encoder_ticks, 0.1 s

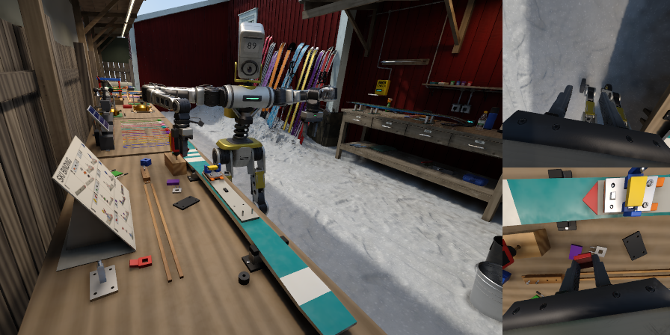R joints 82 100 -87 122 -92 85 -80, 292 -428 165, 0 -1 -100, 98 21 0, 23. L joints 105 59 -97 121 -81 91 -118, 370 222 234, 0 0 -100, 0 -100 0, 50. Torso joints 459. Base. Camera 1368 -633 515, -83 43 -36, 44 90 6
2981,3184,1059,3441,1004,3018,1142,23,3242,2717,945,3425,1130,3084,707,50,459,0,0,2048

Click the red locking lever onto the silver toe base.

2966,3141,1070,3472,974,3014,1008,0,3242,2717,945,3426,1131,3084,707,50,459,0,0,2048
